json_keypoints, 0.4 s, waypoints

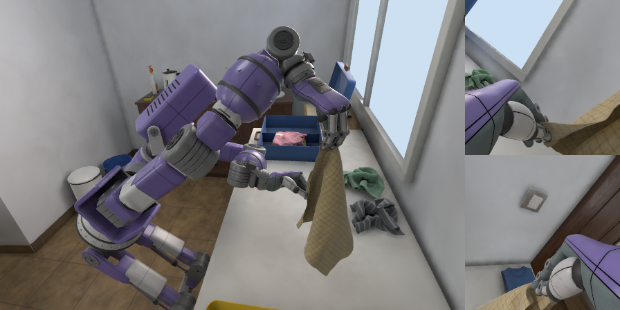R 628 -137 419, 12 -6 -99, 76 -64 13, 0, tips 14 46 124, 22 49 125, 6 54 126, -13 47 122. L 607 -56 194, 74 -57 -36, -63 -77 -10, 0, tips 15 -44 125, 22 -53 126, 3 -47 125, -13 -47 121. Base. Camera 555 -680 690, -23 84 -49, 97 22 -7
{"right": {"points": [613.0, -130.2, 538.3, 620.2, -131.1, 418.1, 635.3, -143.9, 420.8], "thumb": [14.0, 45.9, 124.0], "index": [21.6, 49.0, 125.2], "middle": [5.6, 54.1, 126.2], "ring": [-12.6, 47.1, 121.9]}, "left": {"points": [517.9, 12.2, 237.1, 600.7, -63.5, 193.2, 613.4, -48.1, 195.3], "thumb": [15.1, -43.5, 125.4], "index": [22.2, -52.9, 126.5], "middle": [3.2, -47.0, 124.8], "ring": [-12.9, -47.5, 121.2]}, "base": [0.0, 0.0, 0.000]}

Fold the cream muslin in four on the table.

{"right": {"points": [615.8, -143.8, 540.9, 624.8, -139.3, 420.9, 642.6, -148.1, 423.6], "thumb": [20.0, 80.6, 104.1], "index": [18.8, 28.1, 114.9], "middle": [5.1, 40.4, 119.2], "ring": [-12.6, 46.9, 121.9]}, "left": {"points": [516.3, 44.0, 287.3, 586.6, -29.3, 222.6, 601.5, -15.8, 226.7], "thumb": [19.9, -83.8, 104.1], "index": [18.2, -27.0, 114.1], "middle": [4.6, -38.1, 119.8], "ring": [-12.9, -47.7, 121.6]}, "base": [0.1, 0.0, 0.000]}
